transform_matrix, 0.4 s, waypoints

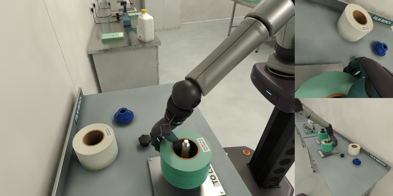R 585 278 120, -27 16 -95, 82 -48 -31, 38, tips 15 21 123, 21 75 126, 4 74 125, -13 69 121, -28 69 109. Base. Camera 637 676 637, 1 -80 -59, -100 4 -6
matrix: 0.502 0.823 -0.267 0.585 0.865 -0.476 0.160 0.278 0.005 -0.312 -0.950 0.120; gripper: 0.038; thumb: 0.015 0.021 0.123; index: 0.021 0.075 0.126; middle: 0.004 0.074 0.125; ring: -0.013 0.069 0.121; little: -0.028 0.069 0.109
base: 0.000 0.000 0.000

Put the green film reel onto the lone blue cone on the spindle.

matrix: 0.501 0.819 -0.280 0.582 0.866 -0.473 0.164 0.278 0.002 -0.325 -0.946 0.116; gripper: 0.052; thumb: 0.015 0.012 0.124; index: 0.021 0.084 0.126; middle: 0.004 0.083 0.126; ring: -0.013 0.079 0.121; little: -0.028 0.081 0.109
